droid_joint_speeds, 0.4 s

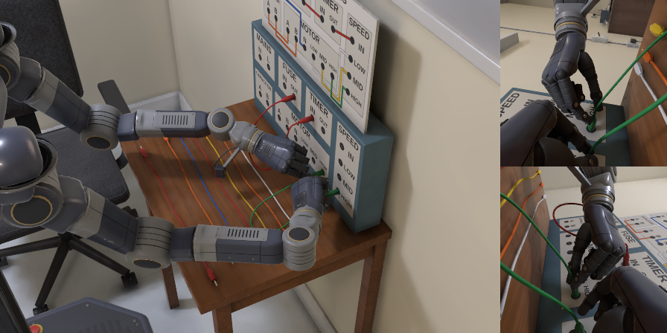R joints 2 40 34 56 57 -83 -132, 663 -198 72, 76 29 -58, -1 90 44, 9, tips 16 30 124, 15 64 125, 6 44 74, -10 40 66, -22 39 60. L joints -7 41 -27 53 77 -27 -106, 667 -124 72, 75 -29 -59, 1 90 -44, 0, tips 17 -39 125, 18 -53 126, 7 -45 62, -10 -42 56, -22 -42 51. Torso joints 527. Base. Camera 138 -1064 1120, 27 67 -69, 91 -41 -3

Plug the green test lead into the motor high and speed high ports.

[0.01, 0.02, -0.01, -0.02, 0.00, 0.00, 0.00, 0.89, 0.000, -0.003, 0.000, 0.000, 0.003, 0.000, 0.000, 0.000, 0.000, 0.000, 0.000, 0.000, 0.000, 0.000, 0.000, 0.00, -0.10, -0.04, 0.15, -0.15, 0.05, 0.15, 1.00, -0.003, 0.056, 0.020, -0.006, -0.055, 0.021, 0.000, 0.000, 0.014, 0.001, 0.003, 0.010, -0.001, 0.002, 0.008, 0.000, 0.001, 0.000, 0.002]
